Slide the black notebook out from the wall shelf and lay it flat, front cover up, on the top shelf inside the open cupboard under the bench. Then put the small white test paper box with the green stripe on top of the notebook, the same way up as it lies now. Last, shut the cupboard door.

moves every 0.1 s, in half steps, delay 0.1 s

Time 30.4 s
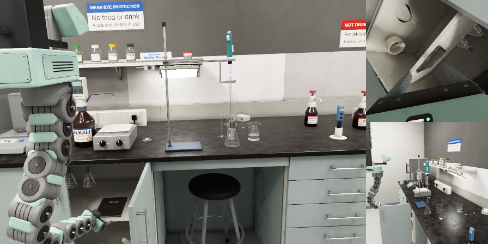C512 R385697574512547587415459534104e370648456

R504470458457472458500e557470492
R501468455461470463500e565474498
R497470456468472469500e563478505
R495478468475480479500
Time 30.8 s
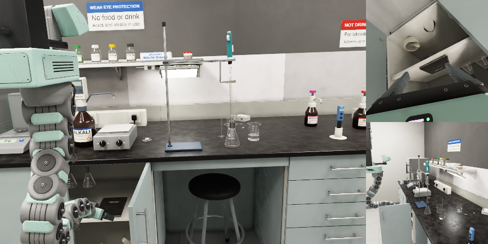C512 R386690565511566574403493522110e383642455

R494488479485488486500
R495496491492494494500
R497502497
hold
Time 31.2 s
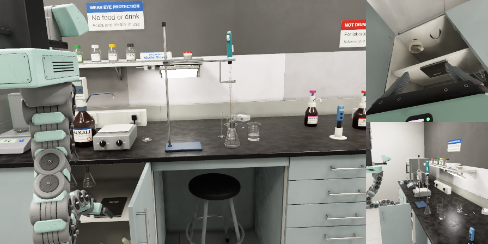C512 R386688562511571569401500516110e387640456

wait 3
R499502498
hold
R499502498
R498502501
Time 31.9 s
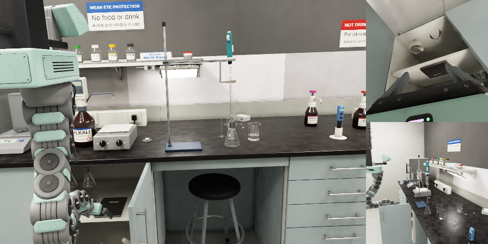C512 R386689562511571569401500516110e387640456

hold
hold
R500498500
R500494500e504492499
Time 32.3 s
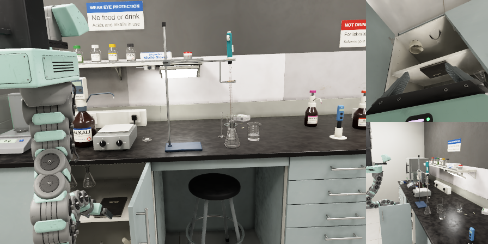C512 R385689562511571569401500516110e386641456

R500486500e504486499
R502478499e501478497
R500472500e499470498
R500464500e499462498
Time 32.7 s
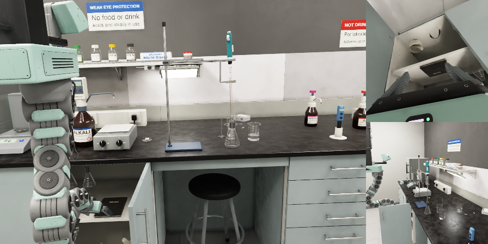C512 R385684562511571569401500516110e387636456

R500458500e500458500
R500452500e502456499
R500450500e502456499
R500452500e500456500
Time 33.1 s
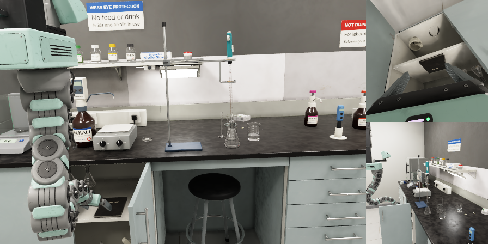C512 R385675562511571569401500516110e387627456

R500456500e500456500
R500456500e500456500
R500456500e500456500
R500456500e500456500
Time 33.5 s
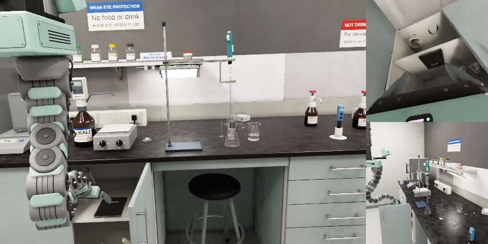C512 R385665562511571569401500516110e387618456

R500456500e500456500
R501454502e500456500
R500458500e500458500
R500460500e499460498
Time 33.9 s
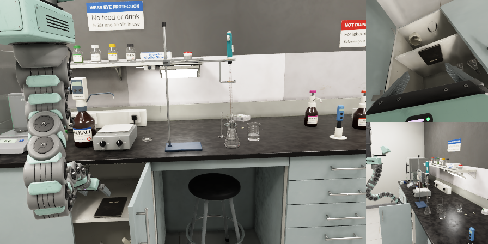C512 R385656562511571569401500516110e387609456

R500460500e499460498
R500460500e500460500
R500460500e500460500
R500460500e500460500
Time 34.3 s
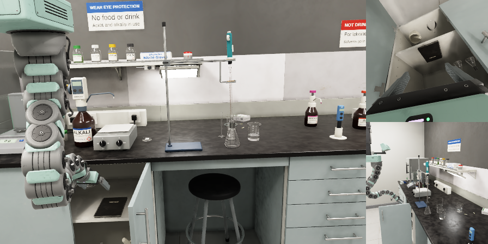C512 R385647562511571569401500516110e387600456

R500460500e500460500
R500460500e500460500
R500460500e500460500
R500460500e500460500
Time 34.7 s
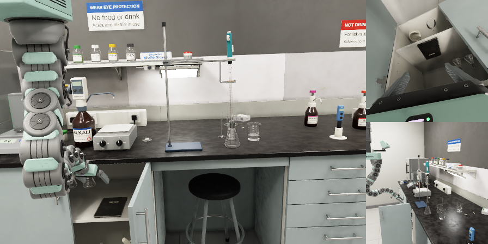C512 R385639562511571569401500516110e387592456

R500460500e500460500
R500460500e500460500
R500462500e500460500
R500460500e500458500
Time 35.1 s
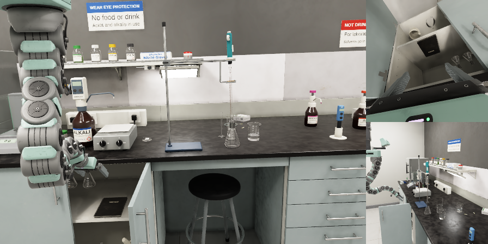C512 R385631562511571569401500516110e387583456

R500456500e500456500
R500456500e500456500
R500458500e500458500
R500460500e500458500
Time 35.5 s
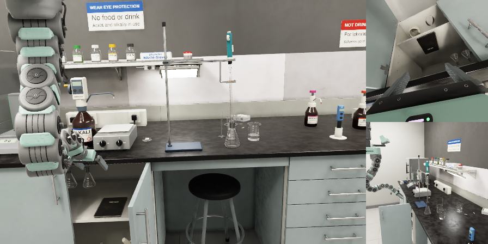C512 R385621562511571569401500516110e387574456

R500458500e500458500
R500458500e500458500
R500460500e500458500
R500458500e500458500
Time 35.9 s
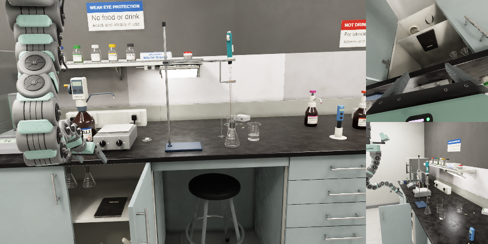C512 R385613562511571569401500516110e387565456

R500458500e500458500
R500460500e499458498
R500464500e499458498
R500470500e499460498
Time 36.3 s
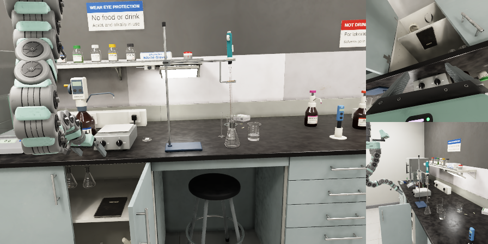C512 R385604562511571569401500516110e387557456

R500478500e499472498
R500486500e499484498
R499492498
hold
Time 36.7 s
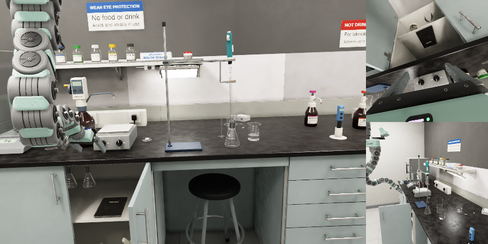C512 R385601562511571569401500516110e387552456

hold
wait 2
B501497500
B501492500
B501486500
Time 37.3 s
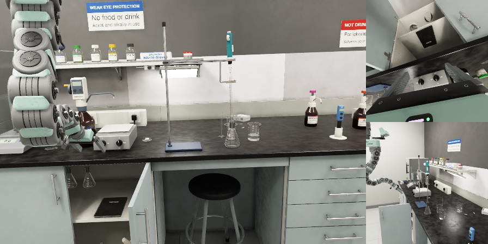C512 R386601562511571569401500517110e388552456

B501481500
B502477500
B502473499
B502469499
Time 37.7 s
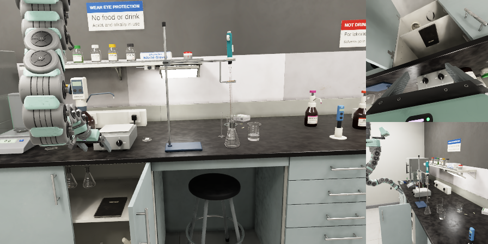C512 R395601562511571569401500517110e398552457

B502464500
B503460500
B504456499
B504452499
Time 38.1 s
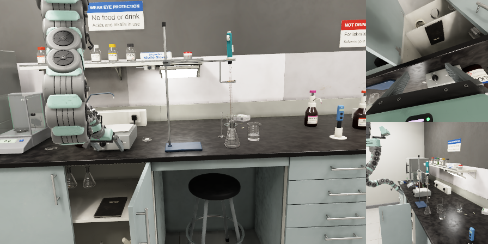C512 R411601563512571569401500517110e415552458

B503448500
B504445500
B504442499
B504439499
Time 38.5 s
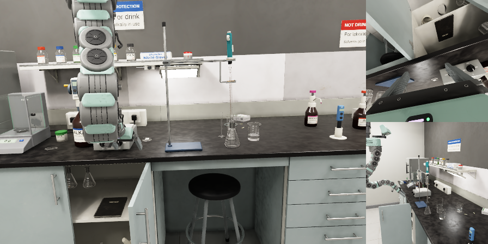C512 R435601565512571569401500517110e439552460

B504437499
B505434499
B505432499
B505430499
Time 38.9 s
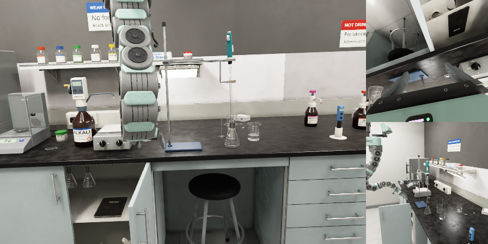C512 R463601567512571569401500517110e468552461

R500500500 B505429499
B506427500
B506427500
B505426499
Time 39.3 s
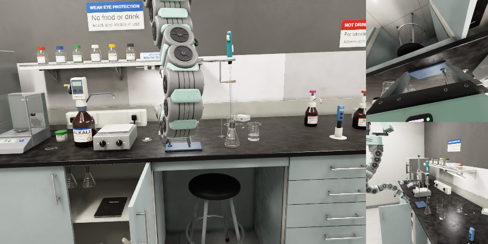C512 R495601569512571569402500517110e500552463

B505426499
B505426499
B505426499
B505427499
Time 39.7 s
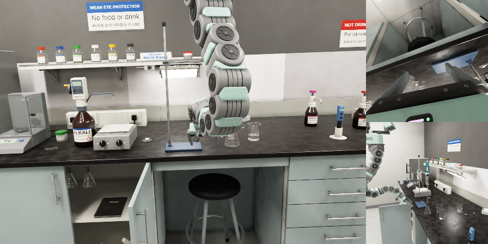C512 R528601571512571569402500518110e532552465

B506428499
B505429499
B505430499
B505432499
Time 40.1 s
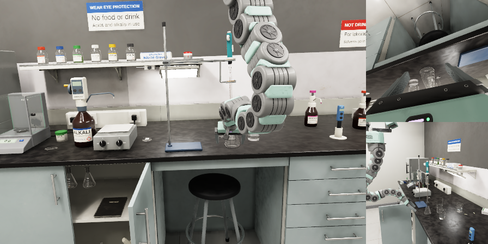C512 R560601572512571569402500518110e564552467

B505435499
B504438500
B504440500
B504443499
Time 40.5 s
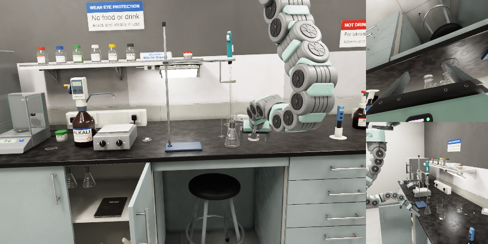C512 R589601574512571569402500518110e592552468

B504446499
B504450499
B504454500
B503457500
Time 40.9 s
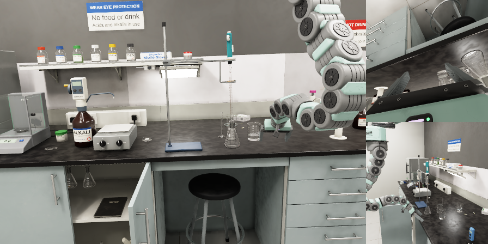C512 R612601575513571569402500518110e614552470

B502461500
B502466499
B502470499
B502474500
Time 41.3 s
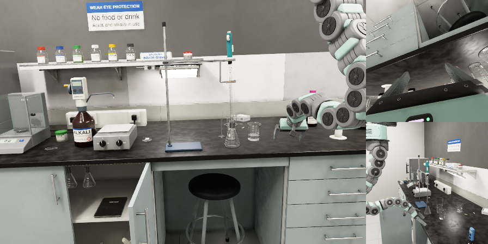C512 R629601576513571569402500518110e630552470

B502479500
B502484500
B501489500
B500493500
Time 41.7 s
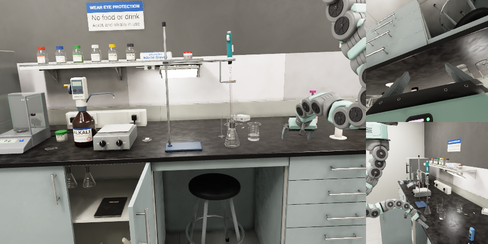C512 R638601577513571569402500518110e637552471

B501497500
B506499500
B515500499
B524499499
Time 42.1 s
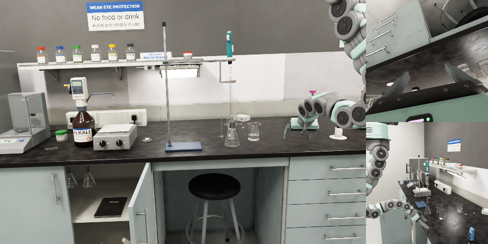C512 R639601578513571569402500518110e638552474

B533498499
B542497500
B549496499
B555496499
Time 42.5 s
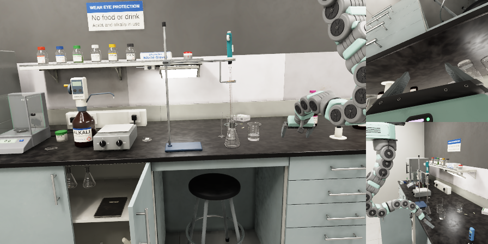C512 R640601594513571569402500519110e640552491

B560496499
B564496499
B567496498
B568496498
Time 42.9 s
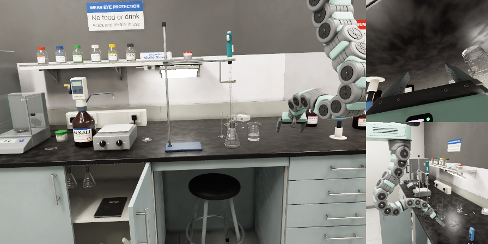C512 R643601620513571569402500519110e642552519

B569496499
B568495499
B565495499
B561496499
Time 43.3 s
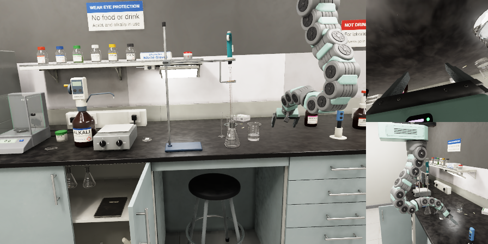C512 R647601651513571569402500520110e645552548

B556497499
B550497499
B544497499
B536498499
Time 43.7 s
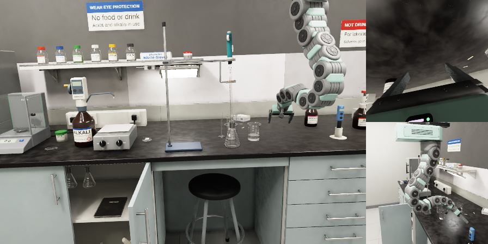C512 R649601674514571569402500520110e647552571

B528498499
B518499500
B509499500
hold
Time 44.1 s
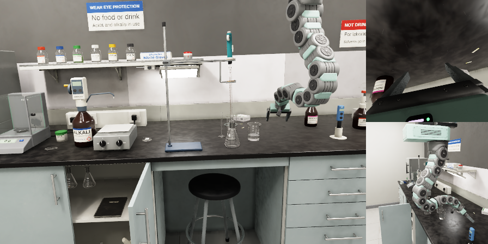C512 R651601685514571569402500520110e648552580

hold
hold
hold
R499500503
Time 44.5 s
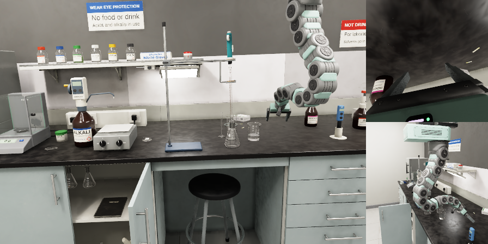C512 R651601685514571569402500520110e648552579

R496500512500496500500
R489498529500490500500
R479496554500480500500
R467496580500470500500
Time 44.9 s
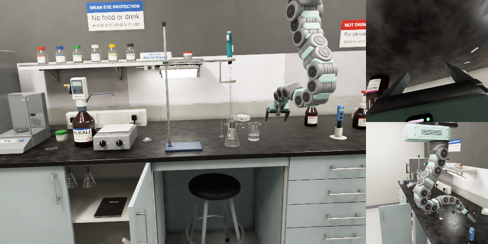C512 R648601691509571569401500513110e651554585

R461494599500462500500
R457492607501458502500
R457492611501456502500
R455492612500456500500
